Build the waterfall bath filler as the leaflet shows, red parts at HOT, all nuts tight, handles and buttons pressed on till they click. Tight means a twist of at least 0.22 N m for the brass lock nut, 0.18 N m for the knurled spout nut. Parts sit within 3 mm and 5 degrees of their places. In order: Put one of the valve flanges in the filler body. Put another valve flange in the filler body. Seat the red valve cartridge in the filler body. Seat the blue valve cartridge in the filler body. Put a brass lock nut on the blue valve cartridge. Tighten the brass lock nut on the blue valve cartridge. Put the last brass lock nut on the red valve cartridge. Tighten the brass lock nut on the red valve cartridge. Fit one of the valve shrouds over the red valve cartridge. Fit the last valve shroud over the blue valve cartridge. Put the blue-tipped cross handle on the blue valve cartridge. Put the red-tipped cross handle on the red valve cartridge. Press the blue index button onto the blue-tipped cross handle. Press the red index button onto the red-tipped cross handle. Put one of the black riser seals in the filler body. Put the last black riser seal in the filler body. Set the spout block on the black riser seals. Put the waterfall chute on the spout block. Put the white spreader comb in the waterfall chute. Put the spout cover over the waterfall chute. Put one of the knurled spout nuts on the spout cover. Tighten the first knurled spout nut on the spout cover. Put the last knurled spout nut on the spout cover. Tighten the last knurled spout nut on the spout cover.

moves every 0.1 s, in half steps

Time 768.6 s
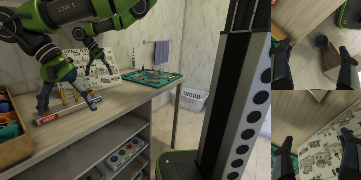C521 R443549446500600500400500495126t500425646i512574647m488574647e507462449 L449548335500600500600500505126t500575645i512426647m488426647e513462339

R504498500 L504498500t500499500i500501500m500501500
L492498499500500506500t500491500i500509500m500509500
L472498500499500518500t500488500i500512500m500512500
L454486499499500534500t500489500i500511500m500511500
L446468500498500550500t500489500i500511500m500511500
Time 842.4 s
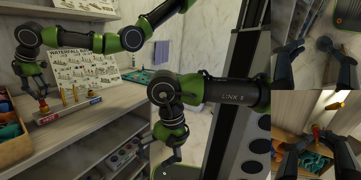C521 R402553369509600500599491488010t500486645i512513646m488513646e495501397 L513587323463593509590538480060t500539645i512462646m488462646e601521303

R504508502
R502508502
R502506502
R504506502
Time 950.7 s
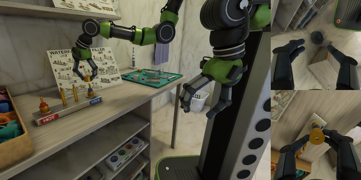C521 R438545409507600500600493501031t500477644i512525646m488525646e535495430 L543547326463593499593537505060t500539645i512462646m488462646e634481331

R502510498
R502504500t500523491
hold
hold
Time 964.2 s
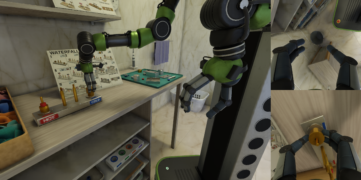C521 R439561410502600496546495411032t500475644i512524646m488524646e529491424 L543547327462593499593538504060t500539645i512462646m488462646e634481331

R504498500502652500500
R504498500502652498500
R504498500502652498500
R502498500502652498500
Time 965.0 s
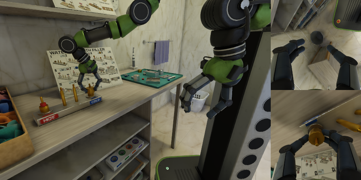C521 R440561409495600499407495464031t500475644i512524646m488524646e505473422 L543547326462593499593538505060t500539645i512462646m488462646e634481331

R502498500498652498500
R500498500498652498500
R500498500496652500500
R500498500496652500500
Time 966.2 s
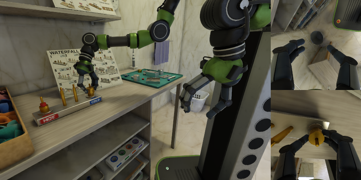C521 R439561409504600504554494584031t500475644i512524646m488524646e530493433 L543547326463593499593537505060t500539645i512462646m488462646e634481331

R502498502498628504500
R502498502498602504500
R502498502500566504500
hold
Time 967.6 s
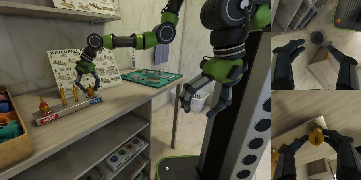C521 R439561409504600502586496551037t500472645i512526646m488527647e537495432 L543547327462593499593538505060t500539645i512462646m488462646e634481331

R504500500500398500500t500492500i500508500m500509500
R502498498498372500500t500491500i500508500
R502498498498356500500
R500496498496350502500t500497500
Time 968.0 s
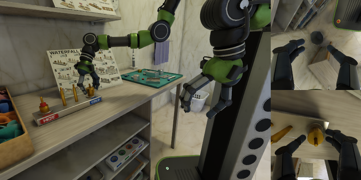C521 R440561409502600505534494594054t500463645i512534646m488534647e531493433 L543547327462593499593538505060t500539645i512462646m488462646e634481331

R502496498496348500500
R502496498496348500500t500501500
R502496498498350498500
R504496498498350498500
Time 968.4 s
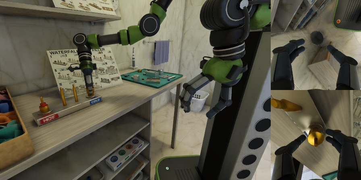C521 R439561409497600504453495588054t500464645i512534646m488535647e518486433 L543547327463593499593538505060t500539645i512462646m488462646e634481331

R504496498500350498500
R506496500500348498500
R506496502500348498500
R506496500500348496500
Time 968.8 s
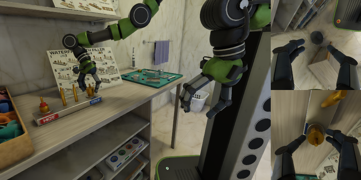C521 R439561409495600500403495524054t500464645i512534646m488535647e506476428 L543547327462593499593538505060t500539645i512462646m488462646e634481331

R504496502502350496500
R504496502502348498500
R504496502502348500500
R502498502502348500500
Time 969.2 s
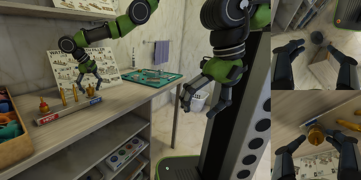C521 R439561409496600496417495444054t500464645i512534646m488535647e504473422 L543547326463593499593538505060t500539645i512462646m488462646e634481331

R502498502504348500500
R502498504504350500500
R502498504504348502500
R502498502502348502500
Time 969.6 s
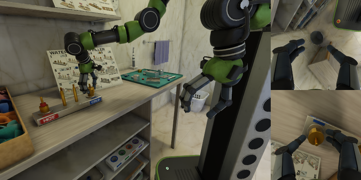C521 R439561409500600495486495401054t500464645i512534646m488535647e515482421 L543547326463593499593538505060t500539645i512462646m488462646e634481331

R502498502502348502500
R500498502502348502500
R500498502502348504500
R500498502502348504500
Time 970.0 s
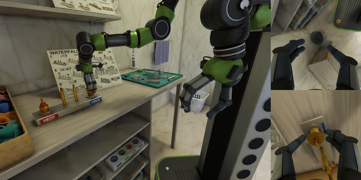C521 R439561409504600496564494424054t500464645i512534646m488535647e528490424 L543547326463593499593538505060t500539645i512462646m488462646e634481331

R500498500500348504500
R498496500500362504500
R496496500500384506500
R496496500498418506500
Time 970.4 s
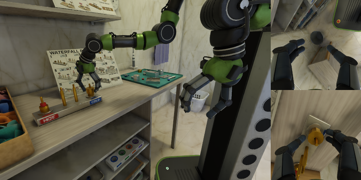C521 R439561409505600500599495487054t500464645i512534646m488535647e536495429 L543547327463593499593538505060t500539645i512462646m488462646e634481331

hold
R500498502498478504500
R502498502500492502500
hold
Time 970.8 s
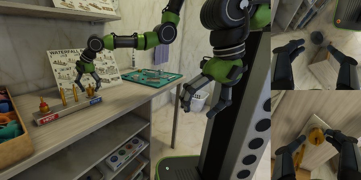C521 R439561409504600500600496501054t500464645i512534646m488535647e538496430 L543547327463593499593538505060t500539645i512462646m488462646e634481331

R502498500
Rt500504500i500496500m500496500
Rm500495500
R502498500500502500500t500505500i500495500m500495500
Rt500504500i500495500m500495500
Rt500504500m500495500
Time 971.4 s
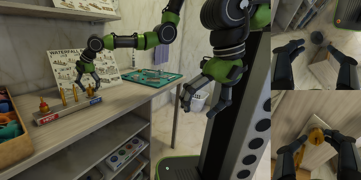C521 R439561409504600500600496501044t500469645i512530646m488530647e538496430 L543547327463593499593538505060t500539645i512462646m488462646e634481331

R502498500500502500500t500504500i500496500m500495500
Rt500504500i500496500m500495500
R502500500500502500500t500504501i500496501m500499500
R502500500500502500500t500499500i500496500
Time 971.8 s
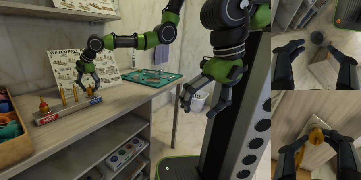C521 R439561409504600500600496500036t500473645i512526647m488526647e538496430 L543547326462593499593538505060t500539645i512462646m488462646e634481331

Rt500504499i500497499m500495499
R502500500500506500500t500516494i500489496m500486496
R502498500500522500500t500521492i500485495m500482494
R502498502500546500500t500520493m500484495
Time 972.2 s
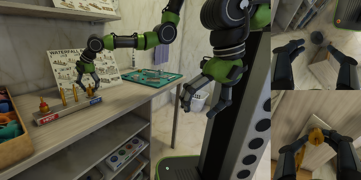C521 R439561409504600500600496496033t500474644i512524646m488524646e538495430 L543547327463593499593538505060t500539645i512462646m488462646e634481331

R502498502500582500500
R504498502500614500500
R504498502500636500500
R504498502502646502500t500522492i500484495m500482494
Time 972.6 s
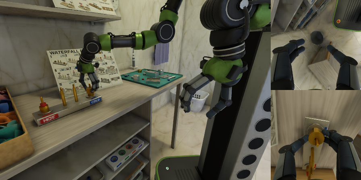C521 R439561409504600497584495446032t500475644i512524646m488524646e533493427 L543547327463593499593538505060t500539645i512462646m488462646e634481331

R504498502502650500500t500524491i500481494m500480494
R504498500504652500500t500527489i500479493m500478492
R504498500502652500500
R504498500502652498500
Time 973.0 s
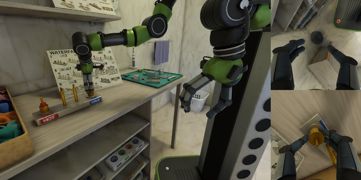C521 R439561409500600495516495401032t500475644i512523646m488524646e522487422 L543547327462593499593538505060t500539645i512462646m488462646e634481331

R504496500502652498500
R504496500502652498500
R504496500500652498500
R504496500500652498500
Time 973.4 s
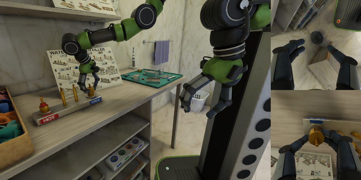C521 R439561409496600497437495422032t500475644i512523646m488524646e509477420 L543547327462593499593538505060t500539645i512462646m488462646e634481331

R504496500498652498500
R504496500498652498500
R502498500498652498500
R502498498498652498500
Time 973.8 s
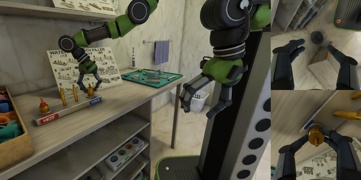C521 R440561409495600501400495494032t500475644i512523646m488524646e504473424 L543547326463593499593538505060t500539645i512462646m488462646e634481331

R502498498496652500500
R502498500496652500500
R502498500496652500500
R500498500496652500500
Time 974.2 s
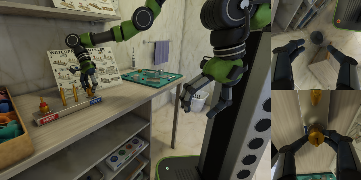C521 R439561409497600504429495570032t500475644i512523646m488524646e511480430 L543547326463593499593538505060t500539645i512462646m488462646e634481331

R500498500496652502500
R500498500496654502500
R500498500498654502500
R502498500498654502500
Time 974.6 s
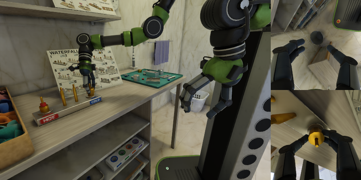C521 R439561409501600505505495600032t500475644i512523646m488524646e524489433 L543547326463593499593538505060t500539645i512462646m488462646e634481331

R502498502498652504500
R502496502498648504500
R502496502500628506500
R500496500500602506500
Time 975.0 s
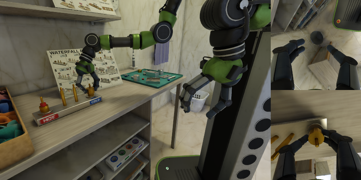C521 R439561409505600503576494565032t500475644i512523646m488524646e535495433 L543547326463593499593537505060t500539645i512462646m488462646e634481331

R500496500500564506500
R500496500500534504500
hold
hold
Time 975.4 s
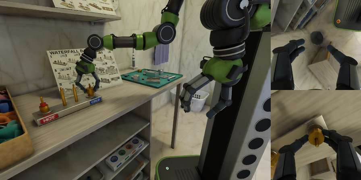C521 R439561409504600502591496542032t500475644i512523646m488524646e537495432 L543547327462593499593538504060t500539645i512462646m488462646e634481331

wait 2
R502496500t500514496i500489497m500489497
R502498502500496500500t500499500i500499500m500499500
R504498500500476500500t500499500i500501500m500501500
R504498500500452500500t500498500i500502500m500502500
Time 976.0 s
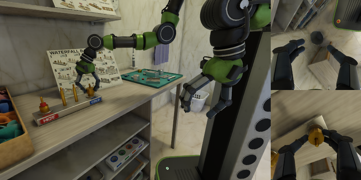C521 R439561409504600502590496544035t500472645i512525646m488525647e537495432 L543547327463593499593538505060t500539645i512462646m488462646e634481331

R504498500500414500500t500497500i500504500m500504500
R504500500500384500500t500492500i500509500m500509500
R502500498498364500500t500491500i500509500
R502498498498354500500t500494501
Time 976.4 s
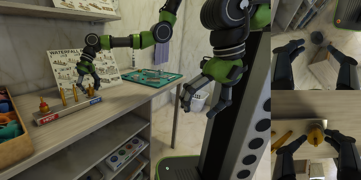C521 R440561409503600505553494584049t500465645i512532646m488532647e532494433 L543547327462593499593538505060t500539645i512462646m488462646e634481331

R500496498496350500500t500498501
R502496498496350500500
R502496498496350500500t500501500
R504496498498350498500
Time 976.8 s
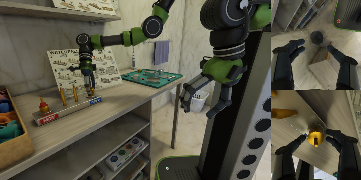C521 R439561409498600505474495596054t500463646i512535646m488534647e520487433 L543547327463593499593538505060t500539645i512462646m488462646e634481331

R504496500498350498500
R504496500500350498500
R506496500500350498500
R506496500502350498500
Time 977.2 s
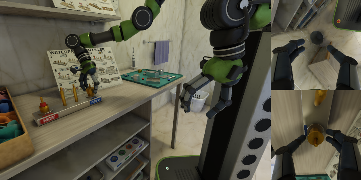C521 R439561409495600502411495546054t500464645i512535646m488534647e507477429 L543547327462593499593538505060t500539645i512462646m488462646e634481331

R506496500502350496500
R504496502502350496500
R504496502502348498500
R502496502502352498500
